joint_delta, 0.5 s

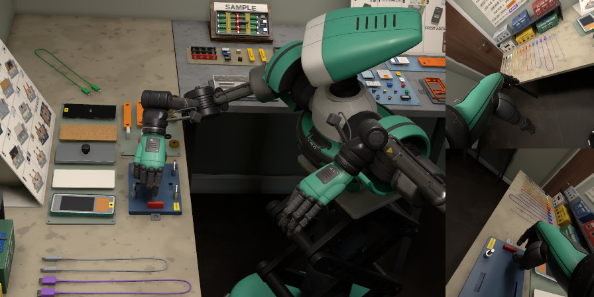R joints 60 33 -32 103 69 -85 -16, 548 -91 62, 2 5 -100, 49 87 5, 8, tips 15 30 124, 15 64 125, 7 44 73, -10 40 66, -22 39 59. L joints 117 91 -61 127 95 -94 36, 399 328 257, 0 -1 -100, -100 1 0, 96, tips 15 12 123, 21 -106 124, 4 -106 125, -13 -107 122, -28 -104 102. Torso joints 173. Base. Camera 1198 1230 1247, -44 -69 -58, -88 47 10

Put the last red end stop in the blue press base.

R439610579630441484714501t500500500i500500500m500500501r500500500l500500500 B500500500
